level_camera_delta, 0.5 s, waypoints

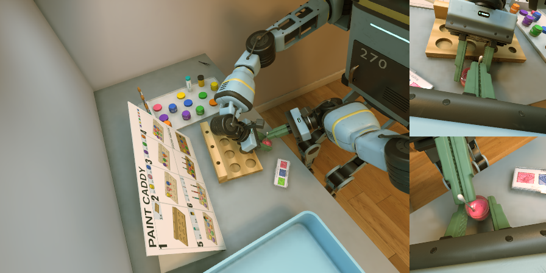R 177 663 443, 76 65 6, 7 1 -100, 35. L 185 625 452, -90 44 -8, -8 0 100, 1. Base. Camera 683, -7 80 59, 100 8 0

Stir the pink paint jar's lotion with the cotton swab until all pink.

R500500500500500499496 L509500490501500499499 B500500500
